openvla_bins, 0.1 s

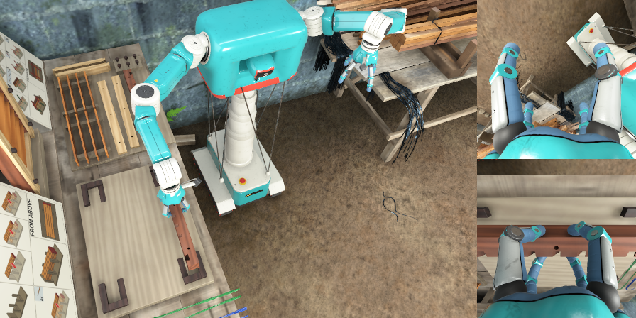R -218 160 1277, -4 58 81, -40 74 -54, 48, tips 0 -31 122, 31 0 122, 0 30 122, -30 0 122. L 436 -306 1377, -6 58 81, -91 31 -28, 126, tips 0 73 123, 73 0 123, 0 -73 123, -73 0 123. Base. Camera 1253, 6 -58 -81

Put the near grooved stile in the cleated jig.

127 130 132 128 128 128 67 128 128 128 128 128 128 128 128 128 128 128 128 128 128 128 128 128 128 255 128 128 128 128 128 128 128 128 128 128 128 128 128 128 128
